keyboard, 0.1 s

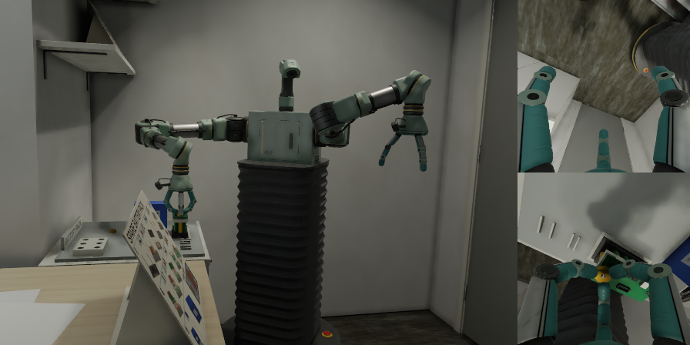R -274 369 1534, 0 100 0, -22 0 98, 19, tips 0 -18 132, 15 9 131, -14 9 131. L 471 137 1329, 0 100 0, -93 0 36, 142, tips 0 82 147, 71 -41 147, -71 -41 147. Base. Camera 470, 0 13 99, 100 -3 0

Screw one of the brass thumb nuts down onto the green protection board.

R> e12 x15
